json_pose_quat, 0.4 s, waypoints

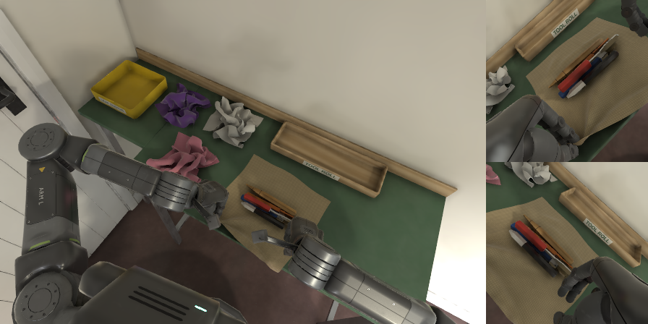R 403 -89 67, -13 5 -99, 98 16 -12, 19, tips 15 30 125, 24 64 125, 7 64 126, -10 40 66, -21 39 59. L 390 122 34, -17 -5 -98, -96 24 15, 0, tips 14 -38 125, 23 -48 125, 6 -49 126, -10 -43 56, -22 -42 51. Base. Camera 164 -59 775, 47 23 -85, 49 -87 4
{"right": {"position": [0.403, -0.089, 0.067], "rotation": [0.066, -0.647, -0.760, 0.025], "gripper": 0.019, "thumb": [0.015, 0.030, 0.125], "index": [0.024, 0.064, 0.125], "middle": [0.007, 0.064, 0.126], "ring": [-0.010, 0.040, 0.066], "little": [-0.021, 0.039, 0.059]}, "left": {"position": [0.390, 0.122, 0.034], "rotation": [0.083, 0.615, -0.784, -0.031], "gripper": 0.000, "thumb": [0.014, -0.038, 0.125], "index": [0.023, -0.048, 0.125], "middle": [0.006, -0.049, 0.126], "ring": [-0.010, -0.043, 0.056], "little": [-0.022, -0.042, 0.051]}, "base": [0.000, 0.000, 0.000]}

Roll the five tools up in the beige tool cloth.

{"right": {"position": [0.401, -0.089, 0.069], "gripper": 0.039, "thumb": [0.015, 0.018, 0.125], "index": [0.024, 0.075, 0.125], "middle": [0.007, 0.075, 0.126], "little": [-0.022, 0.039, 0.059]}, "left": {"position": [0.398, 0.122, 0.045], "rotation": [0.088, 0.614, -0.784, -0.026], "thumb": [0.016, -0.054, 0.120], "index": [0.022, -0.043, 0.123], "middle": [0.005, -0.041, 0.122], "little": [-0.021, -0.042, 0.051]}}
